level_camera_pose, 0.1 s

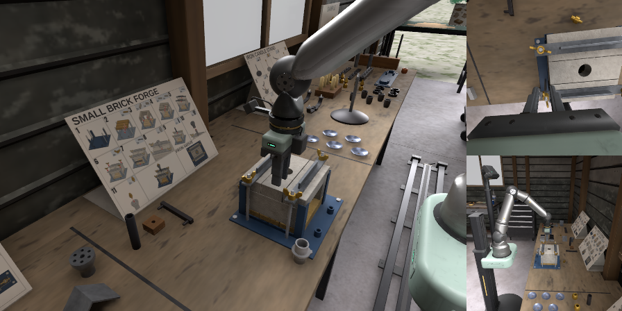R 104 378 533, 0 100 0, 56 1 83, 21. Base. Camera 556, 0 52 86, 100 0 0
R526595383500600500556501583021 B500500500

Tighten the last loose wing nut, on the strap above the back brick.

R521595387500600499524501597021
